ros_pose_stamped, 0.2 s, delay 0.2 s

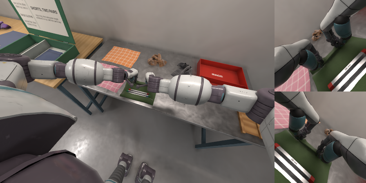R 635 142 29, 17 4 -98, 91 37 17, 0, tips 21 53 151, 33 68 154, 6 65 152. L 619 264 27, 17 1 -99, -97 15 -16, 0, tips 17 -51 153, 29 -61 154, 5 -64 155. Base. Head 24 57. Camera 156 28 670, 49 22 -84, 41 -91 0
right_pose: {position: {x: 0.6349, y: 0.1424, z: 0.0288}, orientation: {x: 0.560, y: 0.824, z: 0.063, w: 0.060}}
right_gripper: {position: 0.0000}
right_thumb: {thumb_x: 0.0211, thumb_y: 0.0532, thumb_z: 0.1510}
right_index: {index_x: 0.0332, index_y: 0.0675, index_z: 0.1543}
right_middle: {middle_x: 0.0064, middle_y: 0.0653, middle_z: 0.1521}
left_pose: {position: {x: 0.6192, y: 0.2640, z: 0.0272}, orientation: {x: -0.650, y: 0.755, z: -0.051, w: 0.067}}
left_gripper: {position: 0.0000}
left_thumb: {thumb_x: 0.0172, thumb_y: -0.0505, thumb_z: 0.1532}
left_index: {index_x: 0.0295, index_y: -0.0609, index_z: 0.1544}
left_middle: {middle_x: 0.0052, middle_y: -0.0645, middle_z: 0.1554}
base: {forward: 0.0000, left: 0.0000, turn_left: 0.000}
head: {pan: 0.421, tilt: 1.001}

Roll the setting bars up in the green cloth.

right_pose: {position: {x: 0.6358, y: 0.1406, z: 0.0304}, orientation: {x: 0.560, y: 0.824, z: 0.062, w: 0.061}}
right_gripper: {position: 0.0091}
right_thumb: {thumb_x: 0.0219, thumb_y: 0.0403, thumb_z: 0.1531}
right_index: {index_x: 0.0295, index_y: 0.0743, index_z: 0.1545}
right_middle: {middle_x: 0.0052, middle_y: 0.0748, middle_z: 0.1544}
left_pose: {position: {x: 0.6194, y: 0.2659, z: 0.0264}, orientation: {x: -0.595, y: 0.799, z: -0.056, w: 0.064}}
left_thumb: {thumb_x: 0.0255, thumb_y: -0.0844, thumb_z: 0.1383}
left_index: {index_x: 0.0285, index_y: -0.0391, index_z: 0.1441}
left_middle: {middle_x: 0.0069, middle_y: -0.0516, middle_z: 0.1489}
head: {pan: 0.420, tilt: 1.001}
